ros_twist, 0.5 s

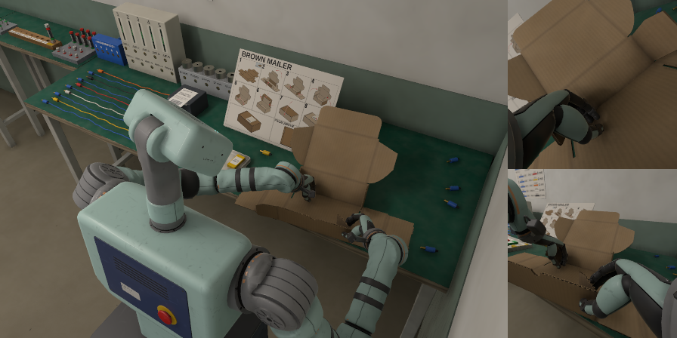R 469 -212 55, 2 67 -74, 98 12 14, 23, tips 12 23 103, 17 57 104, 4 60 104. L 559 -52 13, 4 -19 -98, -99 -12 -2, 9, tips 14 -32 103, 18 -52 105, 4 -56 102. Base. Camera -280 -434 1037, 59 42 -70, 54 -84 -5

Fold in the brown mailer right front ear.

right_twist: {linear: {x: -0.015, y: 0.019, z: -0.002}, angular: {x: 0.25, y: 0.03, z: 0.03}}
right_gripper: {position: 0.000}
right_thumb: {thumb_x: 0.002, thumb_y: 0.020, thumb_z: -0.009}
right_index: {index_x: -0.002, index_y: -0.019, index_z: -0.008}
right_middle: {middle_x: 0.000, middle_y: -0.008, middle_z: -0.002}
left_twist: {linear: {x: 0.000, y: 0.000, z: 0.000}, angular: {x: 0.00, y: 0.00, z: 0.00}}
left_gripper: {position: 0.020}
left_thumb: {thumb_x: 0.000, thumb_y: 0.002, thumb_z: 0.000}
left_index: {index_x: 0.000, index_y: 0.000, index_z: 0.000}
left_middle: {middle_x: 0.000, middle_y: 0.000, middle_z: 0.000}
cmd_vel: {linear: {x: 0.000, y: 0.000}, angular: {z: 0.000}}
